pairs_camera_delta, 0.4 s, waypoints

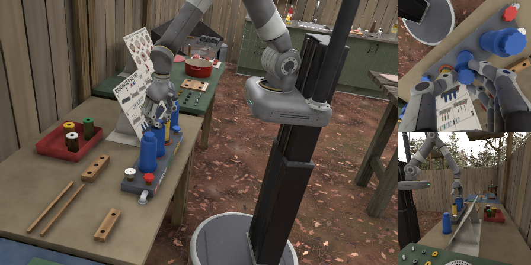R -164 -51 1309, -12 87 48, -78 22 -59, 35, tips 0 -27 175, 30 16 175, 0 32 179, -30 16 175. Base. Camera 813, 12 -87 -48

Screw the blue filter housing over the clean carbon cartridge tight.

position x=-1 y=+1 z=-2 rotation rx=-5.7 ry=+44.1 rz=+24.5 grip=-15 thumb thumb_x=+0 thumb_y=+17 thumb_z=-5 middle middle_x=+0 middle_y=-19 middle_z=-4 | base forward=+0 left=+0 turn_left=+0.0
